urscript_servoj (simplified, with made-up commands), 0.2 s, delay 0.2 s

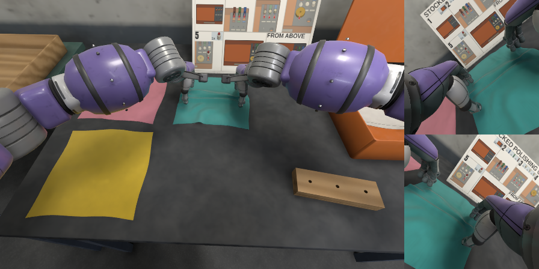R joints 104 37 -90 95 37 -63 71, 625 -119 37, 9 -1 -100, 100 0 9, 56, tips 15 11 125, 21 83 126, 4 82 126, -12 83 122. L joints 96 27 -77 87 35 -65 56, 638 46 37, 9 0 -100, -98 16 -9, 57, tips 15 -11 125, 21 -83 125, 4 -82 125, -13 -83 122. Torso joints 395. Base. Head 0 54. Camera 171 0 445, 59 0 -81, 0 -100 0
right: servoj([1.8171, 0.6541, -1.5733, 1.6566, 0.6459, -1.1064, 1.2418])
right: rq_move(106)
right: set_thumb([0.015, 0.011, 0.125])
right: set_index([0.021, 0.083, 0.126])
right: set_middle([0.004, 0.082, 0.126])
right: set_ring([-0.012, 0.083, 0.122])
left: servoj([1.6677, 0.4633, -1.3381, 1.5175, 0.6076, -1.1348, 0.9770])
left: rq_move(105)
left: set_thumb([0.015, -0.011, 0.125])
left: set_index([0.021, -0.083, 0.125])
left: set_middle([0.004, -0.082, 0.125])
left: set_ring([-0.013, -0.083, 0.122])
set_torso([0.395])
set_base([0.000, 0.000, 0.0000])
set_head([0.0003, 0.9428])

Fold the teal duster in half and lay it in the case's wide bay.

right: servoj([1.8380, 0.6176, -1.5632, 1.5635, 0.7598, -1.1015, 1.1505])
right: rq_move(123)
right: set_thumb([0.015, 0.012, 0.124])
right: set_index([0.021, 0.081, 0.125])
right: set_middle([0.004, 0.082, 0.125])
right: set_ring([-0.012, 0.082, 0.122])
left: servoj([1.6972, 0.4172, -1.3303, 1.4049, 0.7053, -1.1243, 0.8772])
left: rq_move(111)
left: set_thumb([0.015, -0.012, 0.125])
left: set_index([0.021, -0.081, 0.125])
left: set_middle([0.004, -0.081, 0.125])
left: set_ring([-0.013, -0.082, 0.122])
set_base([0.000, 0.000, -0.0001])
set_head([-0.0012, 0.9415])
